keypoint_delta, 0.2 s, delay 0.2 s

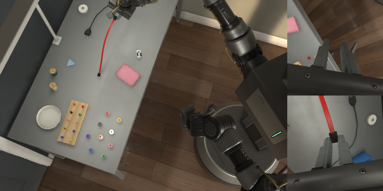R -153 1241 812, -33 93 14, -83 -36 43, 13. L 138 1230 325, -14 92 37, 38 40 -84, 22. Camera 1472, -2 95 32, 100 2 0

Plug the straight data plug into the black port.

R539430454484496492505505481 L500482532481482547486466539
